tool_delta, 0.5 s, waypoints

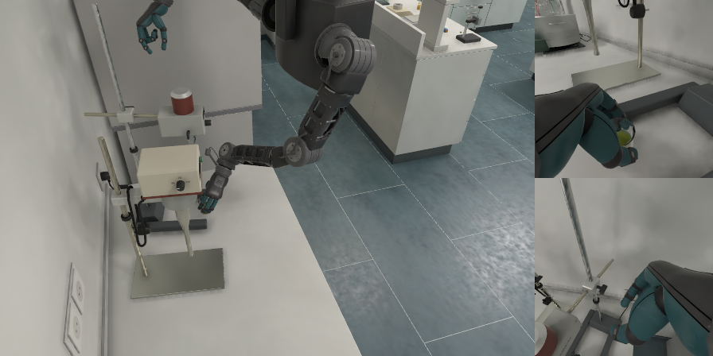R -362 533 1285, 22 89 -40, -97 19 -12, 18, tips 15 24 124, 15 69 125, 7 44 74, -10 40 66. L -260 1091 1144, -50 86 -3, 3 5 100, 32, tips 15 -22 124, 20 -66 126, 4 -71 125, -12 -68 121. Base. Camera 1138, -1 64 76, 100 1 0

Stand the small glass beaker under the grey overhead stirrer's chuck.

R500500500500500500499t500500500i500500500m500500500r500500500 L498500503500500500485t499487497i500504499m500507498r500503499 B500500500
